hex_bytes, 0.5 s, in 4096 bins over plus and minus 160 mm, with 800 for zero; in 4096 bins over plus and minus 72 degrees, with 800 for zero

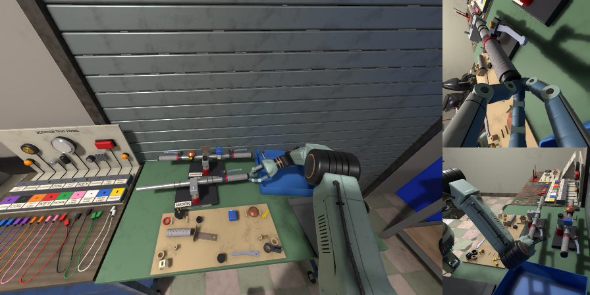R 152 630 512, -87 48 -13, 48 87 7, 0, tips 0 2 142, 4 9 148, -6 9 148. Base. Camera 740, 0 64 77, 100 0 0

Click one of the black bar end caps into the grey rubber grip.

8067F8827800800800CDF800800800800800800800800800800803801
